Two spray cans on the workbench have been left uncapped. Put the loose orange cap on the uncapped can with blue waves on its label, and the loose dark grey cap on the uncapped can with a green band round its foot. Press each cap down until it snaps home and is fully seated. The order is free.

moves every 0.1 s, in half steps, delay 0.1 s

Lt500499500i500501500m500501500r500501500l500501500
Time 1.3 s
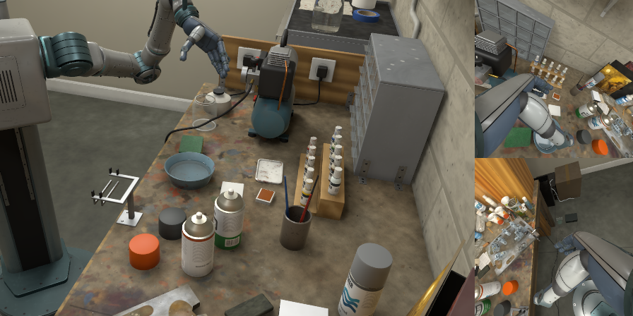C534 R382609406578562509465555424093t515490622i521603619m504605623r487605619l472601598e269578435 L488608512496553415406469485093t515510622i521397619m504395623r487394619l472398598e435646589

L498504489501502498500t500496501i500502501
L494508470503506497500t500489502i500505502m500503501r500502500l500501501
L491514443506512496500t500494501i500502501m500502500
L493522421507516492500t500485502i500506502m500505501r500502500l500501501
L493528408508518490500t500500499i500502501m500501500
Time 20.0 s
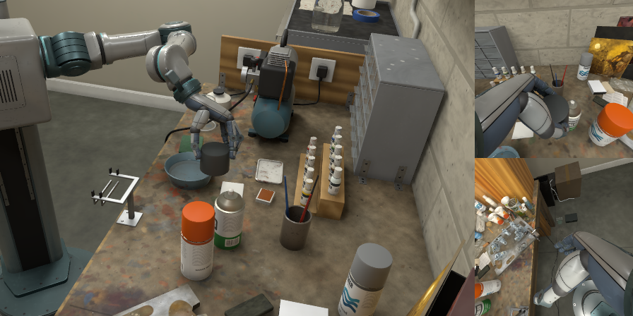C534 R382609406578562508465555424093t515490622i521603619m504605623r487605619l472601598e269578435 L500633447506583444401498486059t516491623i521418623m504416623r487419619l473422607e465609557

L539510435
L532512448
L522524468
L512534485
L504534495500500500500
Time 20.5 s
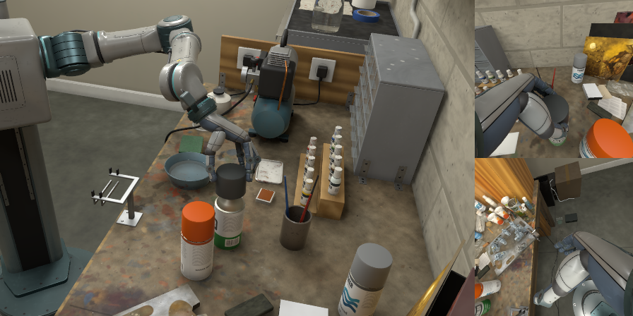C534 R382609406578562508465555424093t515490622i521603619m504605623r487605619l472601598e269578435 L509637433506583445401498486059t514491623i521418623m504415623r487418619l473422607e467602543

L501530498t500485497
L500524500
L500518500
L499510502
L499504502
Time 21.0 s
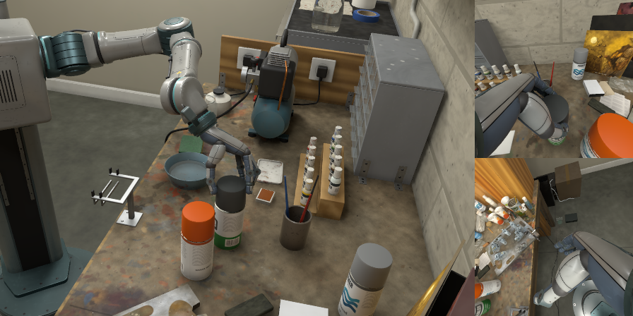C534 R382609406578562509465555424093t515490622i521603619m504605623r487605619l472601598e269578435 L509644433506583445401498486059t515491623i521418623m504415623r487418619l473422607e467603542

L500502500
hold
Lt500480496i498513499m501509499
L500502500t501465490i498522497m501514498r501506500
L500504500t503452483i499529495m501518497r501508500
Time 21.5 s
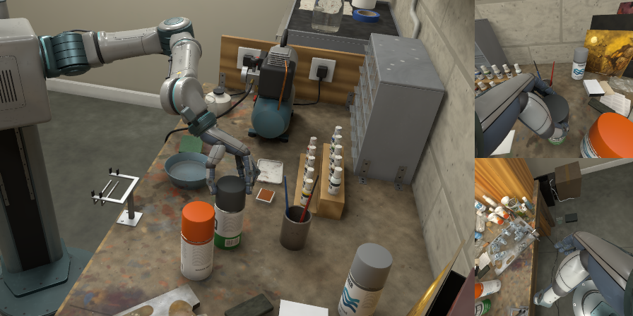C534 R382609406578562509465555424093t515490622i521603619m504605623r487605619l472601598e269578435 L509644433506583445401498486059t516491623i521418623m504415623r488418619l473422607e467603542

L500510500t503452482i499529495
L500514500i499529495
L500520500r501508499
L501526498501500498500i498530495
L499530497501498496500
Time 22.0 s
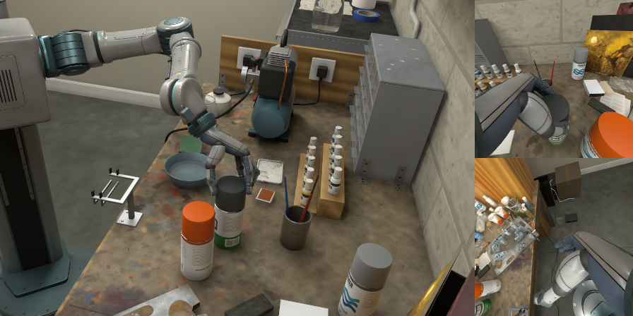C534 R382609406578562508465555424093t515490622i521603619m504605623r487605619l472601598e269578435 L509645433507583445401499486058t518489623i522418623m504416623r488419619l473422607e467603542

L499534497504498495500
L499534497503500497500t501452481i499530495m500517497r500507499
hold
L502532494501500504500
L504532495502500507500
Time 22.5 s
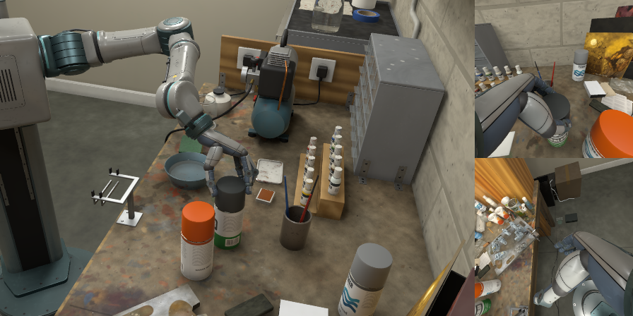C534 R382609407578562508465555424093t515490622i521603619m504605623r487605619l472601598e269578435 L509645433510583445401503486057t523488623i522417623m503416623r487421619l473422607e467603542

hold
L502532494502498505500
hold
hold
L502522494
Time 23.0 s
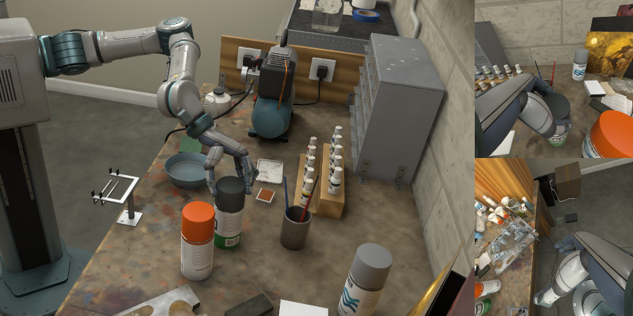C534 R382609407578562508465555424093t515490622i521603619m504605623r487605619l472601598e269578435 L509645433509583445401501486057t523489623i522417623m503416623r487421619l473422607e467603542

L502512494
L502502494
L501492496
L501486496
L501480498
